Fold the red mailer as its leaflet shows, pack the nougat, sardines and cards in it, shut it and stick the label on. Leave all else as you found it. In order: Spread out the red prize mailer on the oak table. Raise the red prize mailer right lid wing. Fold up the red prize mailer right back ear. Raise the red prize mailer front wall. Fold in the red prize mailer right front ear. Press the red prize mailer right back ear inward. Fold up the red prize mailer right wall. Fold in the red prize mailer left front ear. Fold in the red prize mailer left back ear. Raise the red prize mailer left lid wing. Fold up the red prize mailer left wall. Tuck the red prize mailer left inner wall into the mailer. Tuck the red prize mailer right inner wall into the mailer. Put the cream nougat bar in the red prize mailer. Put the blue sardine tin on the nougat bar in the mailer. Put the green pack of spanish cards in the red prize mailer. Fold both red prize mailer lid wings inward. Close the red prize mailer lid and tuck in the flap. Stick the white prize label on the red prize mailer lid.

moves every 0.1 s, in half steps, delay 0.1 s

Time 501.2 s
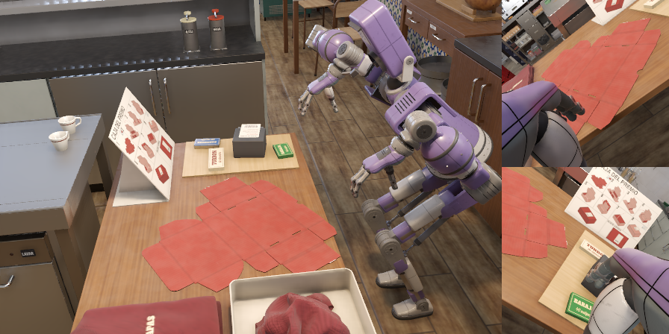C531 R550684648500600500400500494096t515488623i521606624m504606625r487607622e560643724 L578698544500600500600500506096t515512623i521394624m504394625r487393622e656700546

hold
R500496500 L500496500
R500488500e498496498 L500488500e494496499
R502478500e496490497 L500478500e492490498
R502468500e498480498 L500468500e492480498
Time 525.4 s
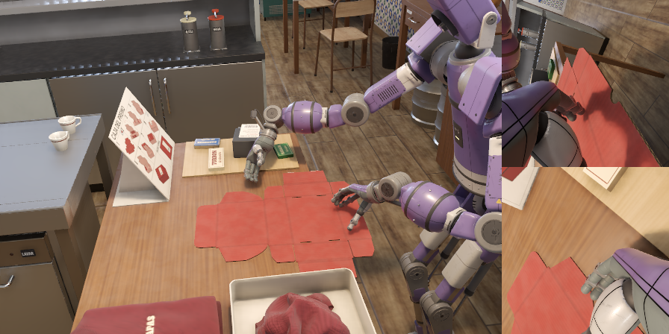C531 R491717607494518402448584518058t515510625i521583626m504583626r488584622e579677632 L560729554441581496510502400096t515512623i521394624m504393626r487393622e635687474

L500526500
L500532500
R501500494 L500528500
R501502468 L500520500
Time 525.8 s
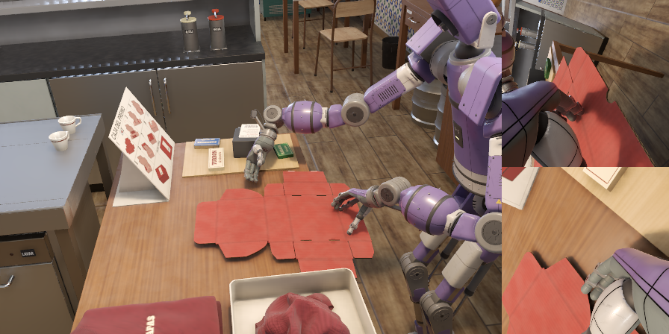C531 R491717606494517402448584518058t515510625i521583626m504583626r488584622e579677631 L560734554441581496510502400096t515512623i521394624m504393626r487393622e636688475

R502504440
R502502426
R502500426
R503502438 L500492500t501500500
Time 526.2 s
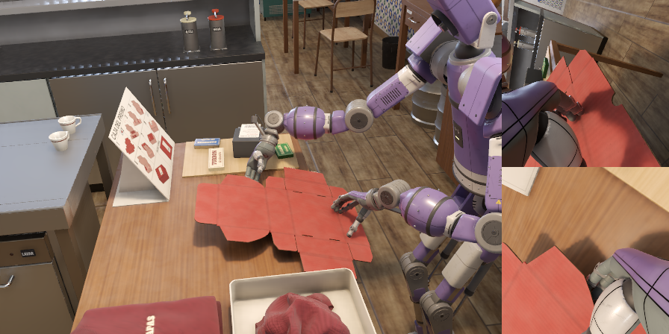C531 R491717592494518402448584518058t515510625i521583626m504583626r488584622e582681624 L560735554441581496510502400096t514512623i521394624m504393626r487393622e636688476

R501502452 L496480500
R501500474 L482468496500500502500
L465464490499500506500
R500500500 L433468483499500512500
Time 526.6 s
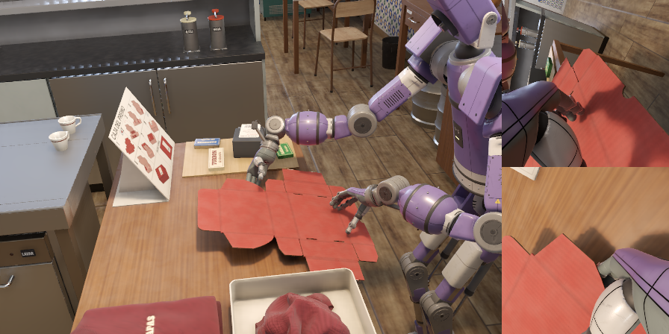C531 R491718586494518402448584518058t515510625i521583626m504583626r488584622e582682620 L556730553440580496510502400096t515512623i521394624m504393626r487393622e633687475

L410484476498500516500
L419508481496500516500
Rt500499500i500501500m500501500r500501500 L451530489497498514500
R504500500498498504500 L478534496495496508500
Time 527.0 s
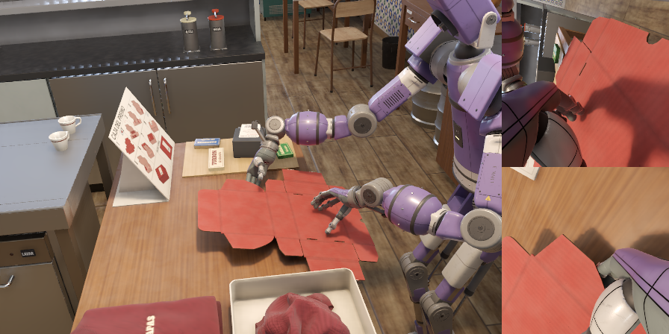C531 R491718586494518402448584518058t515510625i521583626m504583626r488584622e582682620 L541730550432573494510501401096t515512623i521394624m504393626r487393622e626686476

R510494501495494506500t500496500i500504500m500503500r500504500 L494526499494494503500
R522480500495490510500t500495500i500504500m500504500r500505500 L498520500
R536464502495488512500t500496500r500503500e535532512 Li503503501
R548454503496486516500t500494500i500504500m500506500r500505500e548540525
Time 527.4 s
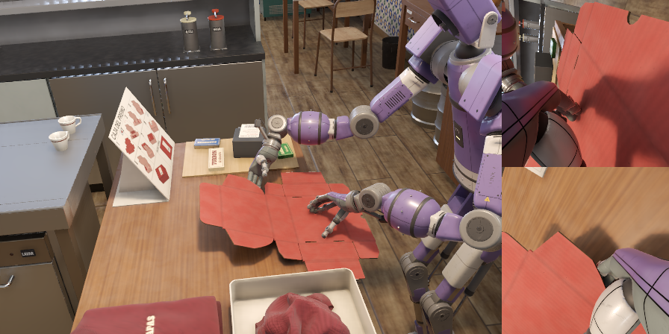C531 R496714586499514401442581512069t515506625i521591625m504589626r488588622e586685621 L540732550430571493512501401096t514513623i517392623m504393626r487393622e627688478

R554452504498486518500m500505500e550536539 Li504504502
R558458504502484518500t500493499i499505499m499507499r500507500e549530549
R558468504504480521500i499503500m499505499r499505500e547524553 L496518496t503498501i505506503
R556478502508478523500t500493500i499506500m499506499r499507500e542520543
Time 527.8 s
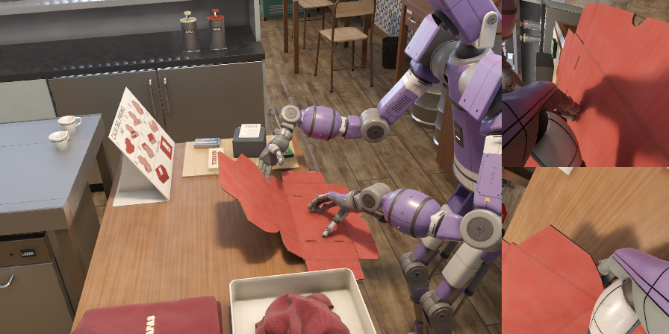C531 R508705587508516402430571506085t515499624i521598624m504600625r489598621e596692631 L540732550430571493512501401096t514513623i517392623m504393626r487393622e627688478

R554482504509478525500t500497500i500502500m499501500r498502500e537516530 Lt503498501i506507503
R546488505511478525500t500495500i500503500m499504500r498505500e530510521 Li506507503
R540498504513476526500i501502500 Lt503498501i507508503
R536502506515476528500t500495499i501501500m500504500r498505500 Li507508503
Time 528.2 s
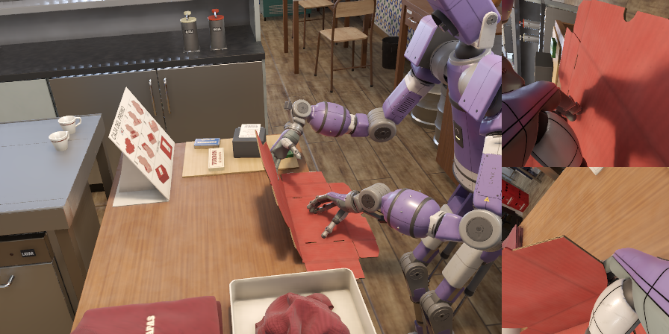C531 R519703588519527406417556499096t515493624i520604624m503605624r488605621e603695636 L540732550430571492512501401096t515513623i519392623m504393626r487393622e627688478

R535502508515476528500i501501500m500501501
R533500508515476528500t500496499i501504499m500503501r499504500 Li507509504
R531502507515474528500i500503499m500501501r499503500 Lt501498501
R527504509513474528500i500499500r500500501 Li506510504
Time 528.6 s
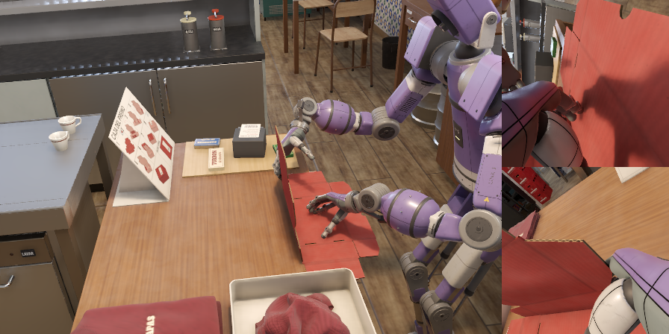C531 R526704590528542414408538489096t515488623i521608623m503611625r486610621e607695640 L540732550430571492512501401096t516512623i521393624m504393626r487393622e627688478

R523508510511472525500m501497501r501498500 Lt500498500
R519510510512472523500i500496501m501496501r501497500
R517512512511470525500i500495501m500495500r501498500 Li505510503
R517512512511470525500i499494502m500494500
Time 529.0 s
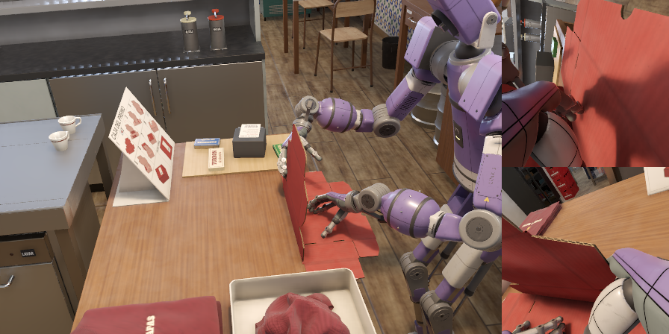C531 R531706593536555424407522472096t515488623i522605624m504609625r487607621e608694644 L540732550430571493512502401096t516511623i521393624m504393626r487393622e627688478

R515512512511470525500i499494502 Lt500501500i505511504
R513510511512472523500i499493502m500496500 Lt499501500
R513510511512472523500i499492502 Lt499501500
R513512509512472521500i499492502m499500500 Li505512504
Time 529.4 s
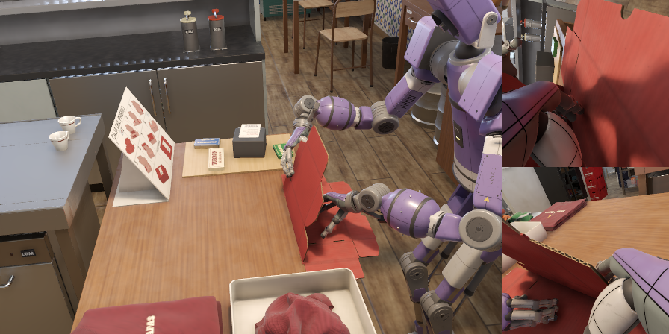C531 R534709595539567437412509454096t515488623i521601625m504604625r487607622e607693647 L540732550430571493512502401096t515512623i521393624m504393626r487393622e627688478

R513514511514470522500i499491502m500502500
R513514509514472520500
R513514507514474518500
R515514506514474516500i499495501
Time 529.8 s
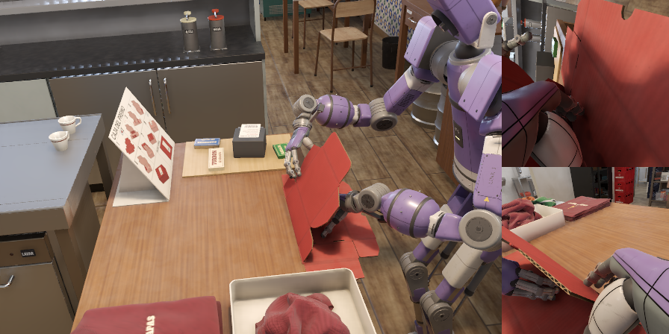C531 R537712598539579453422501437096t515488623i521597626m504606625r487607622e606691650 L540732550430571493512502401096t515512623i521394624m504393626r487393622e627688478

R513516507514472516500i499495501
R514516505514472516500
R512514505512474515500i499496501
R508508503507484509500i499497500
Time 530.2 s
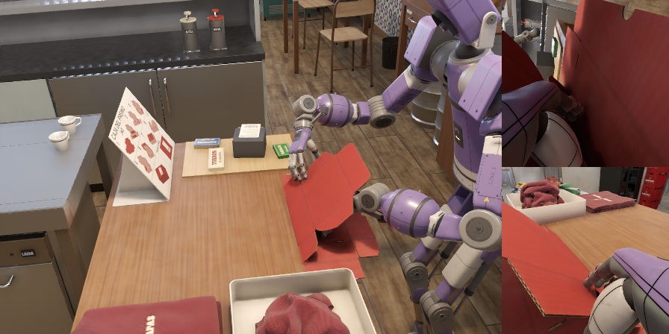C531 R540715600537587468436500424096t515488623i520597627m504606625r487607622e605689652 L540732550430571493512502401096t515512623i521394624m504393626r487393622e627688478

R504506502504494502500i500497500
Ri500497500
Ri501496501
Ri501495501
Ri501494502
R498502498t500501501i501495502m500498501r500498500
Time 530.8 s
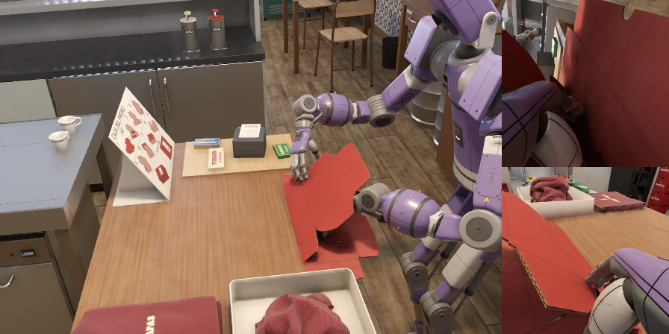C531 R540715600536588470438499422096t515488623i520599626m504606625r487607622e605689652 L540732550430571493512502401096t515512623i521394624m504393626r487393622e627688478

R477494504494510495500t500503501i501500501r500497500 Li506511503
R449482511487524493500t500508502i500496500m500497500r500494500
R433480523485534494500t500518504i500491501m500494501r500496500
R432488535484536498500t500513503i500493500m500496500r500494500
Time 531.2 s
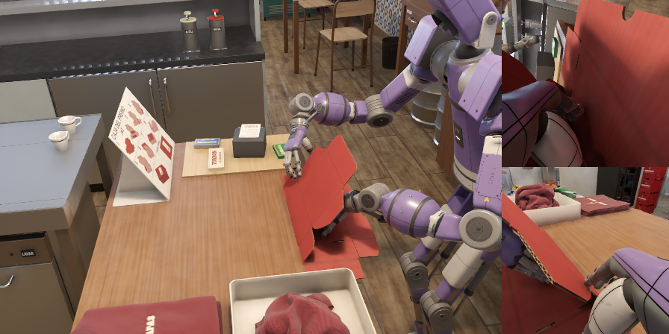C531 R531712603534585459427496432086t515497625i521593628m504602626r487601622e602688651 L540732551430571493512502401096t515512623i521397625m504393626r487393622e627688479

R438500550486536503500t500503501i500500499r500494500 Li505507502
R448508557489534509500t500496499i500506497m500501499 L503516490492500495500
R488512541490524517500t500497500i500505498m500501500 L499516492494500485500i505505502
R537512514491508525500t500494498i500511497m500497500r500497500 L497514492495500473500i505504501
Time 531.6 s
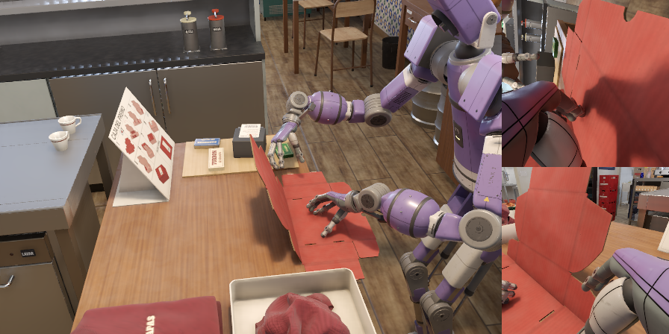C531 R522713612518581445414486450081t515500626i521591627m504601625r487596622e605689652 L540732551432573494512502401096t515512623i521398625m504393626r487393622e625687478

R577512492493496531500t500501498i500504498m500491500r500495500e603542497 L495514491496500465500
R596512482494490536500t500505499i500498499m500489500r500495500 L493514493496500461500i506504501
R607512475494486538500t500508499i500490500m500489500r500495500 L492514495496500457500
R607512475494484536500t500509500i500490500m500495500r500495500 L494514495496500457500
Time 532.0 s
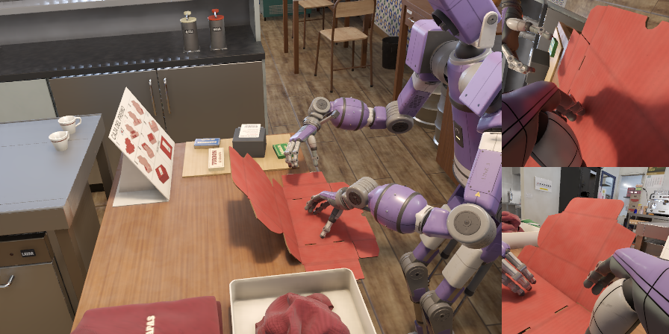C531 R540715609501581442424463447072t515503625i521591626m504590626r488590622e628697651 L539732550452587496512502401096t515512623i522395624m504393626r487393622e616682477

R609514475494484536500t500508500i500491500m500495500r500495500 L494516495496500457500
R607514477494484536500t500504500i500496500m500495500r500495500 L494516497496500459500
R603516475494486536500t500502500i500496500r500495500e609502461 L496516498496500459500i504505502
R600520470492488535500t500502500i500495500m500495500r500495500 L496516498496500459500
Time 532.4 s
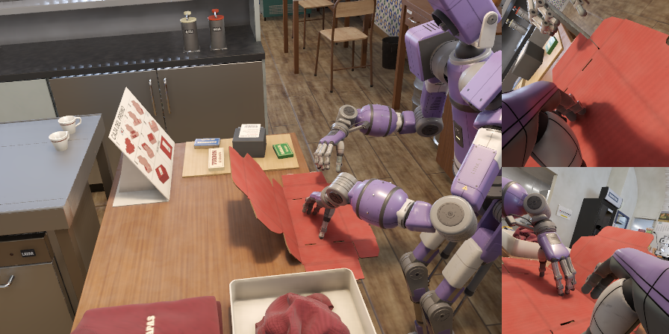C531 R562718604486577438442443442058t515510625i521583626m504583626r488584622e653698645 L537732550477597499512501401096t515512623i523395624m504393626r487393622e606679481

R587532457492492537500t500503500m500495500r500495500e595486460 L496516498498502460500t500501500i503505502
R570544443492498537500i500495500m500495500r500495500e581478474 L496516498498502460500
R547556433492506533500t500503500i500496500m500495500r500495500e557482476 L500516498495502471500i501503501
R528562423493510529500t500504500e533494469 Li500501500m501500501
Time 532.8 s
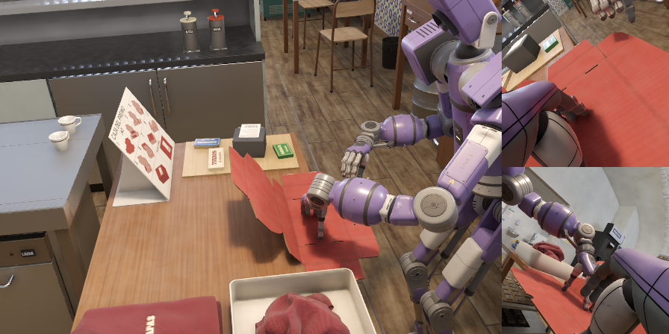C531 R576726593467568434460427445049t515513625i521577626m505577626r488577622e670695638 L537732550501600502512502401096t515513623i526399626m503394624r487393622e598677487

R492554423495508524500t500504500e490508483 Li498499500
R453538429499506514500t500501500i500499500e449520505 L506518499i497498499
R443502452504502504500t500507499i500495499m500498499e448518519 Li499496498m502501501
R459466474506500497500t500502500i501500500m499500500e470506521 Li498495498
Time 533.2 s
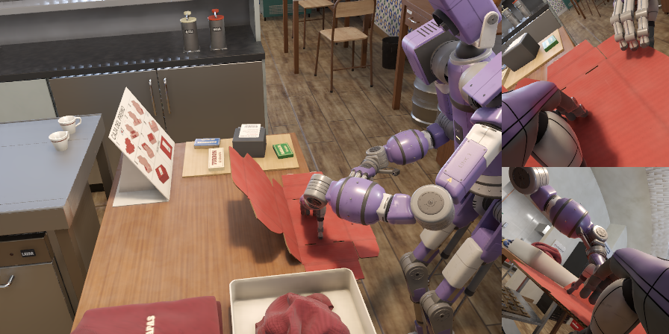C531 R570733578457562435466422448042t515517625i521574625m505575625r488576622e664698637 L536732549501600502512501401096t515513623i524400626m504393624r487393622e598677488

R471440487513500491500e482496540 Li498493498m501501502
R471428491517504490500 Lt500499500i497492497
R461434490520508486500t498505500i500501500 Li498493497
R449442489522514484500t498507500e449504527 Li499496498m502501502
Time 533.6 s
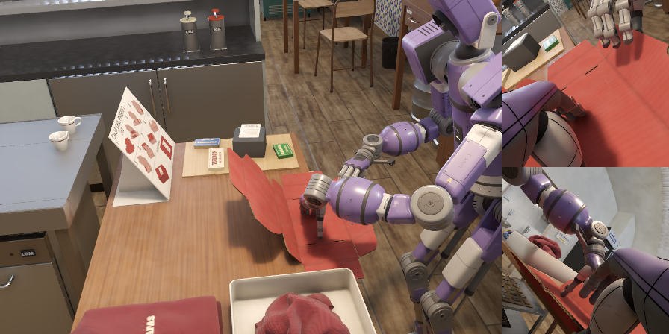C531 R565721576461572443458431441047t516513625i521575626m504575626r488576622e659696647 L536731549501600502512502401096t515512623i521396625m504393625r487393622e598677487

R437458491524520482500t498508499e450520477 Li500498499
R426472494522526482500t498509499e453534431
R426486498518532486500t497511499e460532417
R432500501511536489500t496512498e472524421 L508520499493502493500m502502502
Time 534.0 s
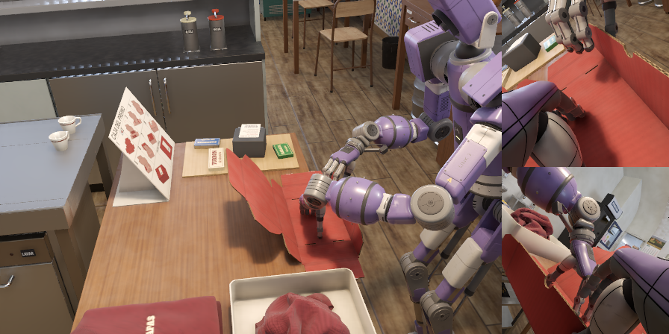C531 R552716575462584462440446441048t517513625i521575626m504575626r488576622e649702637 L536732549501600502512502401096t515512623i520398625m503392625r487393622e598677487

R445510502504536496500t496513498e491514435 Li501496499
R455516505500536502500t495513498e506508442
R482512516494532495500e515502469 Lm503504502
R517502532490522481500e521494512 Lm503504502
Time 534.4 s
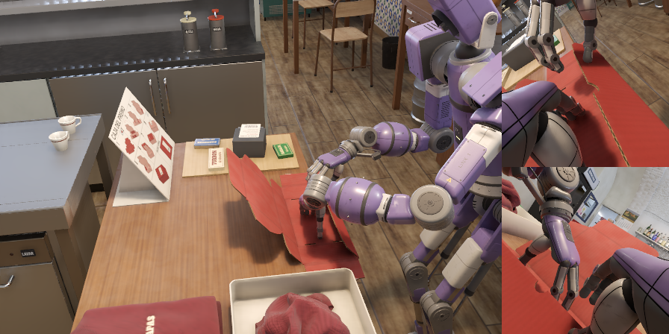C531 R544717577457586471426448457037t515523624i521575626m504575626r488576622e650704626 L536732549502600502512502401096t515512623i521395624m503392625r487393622e598677488

R536500544485516472500e519490546 L510518501m503505502
R539504550481512468500t498500500e515486566
R537514554481512466500t498498501e515484566 Lm503505502
R530522557481512468500t499496501e516482556
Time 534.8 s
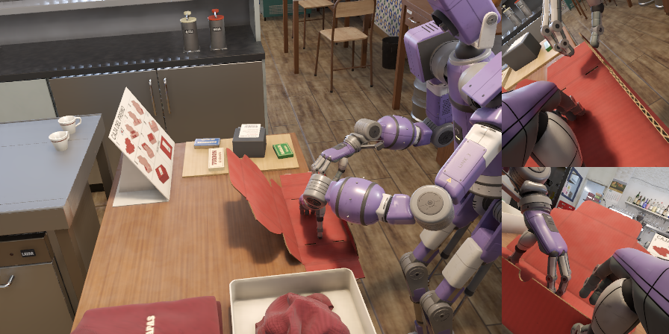C531 R552718586473589464412462471035t513525623i521575626m504575626r488576622e653701637 L536732550502600502512502401096t515512623i521395624m503392625r487393622e598677488

R528530559479510468500t499496501e519482548 Lm503505502
R526536559477510469500t500496500e519480544
R517528544484508478500t502496500 Lm503506501
R508512521493504489500
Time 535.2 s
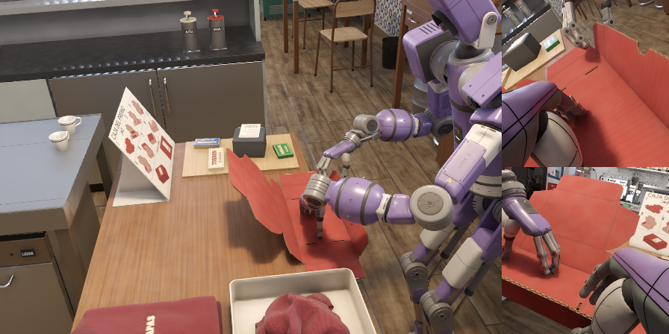C531 R558724597488587453404477482040t513520624i521575626m504575626r488576622e657697646 L536732550502600502512502401096t515512623i521395624m504393625r487393622e598677488

R501502506
L508518497m503506502
hold
hold
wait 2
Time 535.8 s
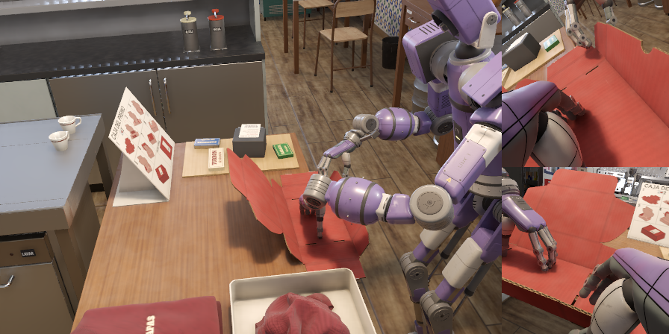C531 R558724597489587452404478483042t514519624i521575626m504575626r488576622e657697647 L536732550502600502512502401096t515512623i521395624m505393625r487393622e598677488

Lm501507502
hold
Lm501507503
hold
hold
Lm500507502
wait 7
Lm500506502
hold
hold
hold
R496502502498500498500 Lm499506501
R486508519489496489500
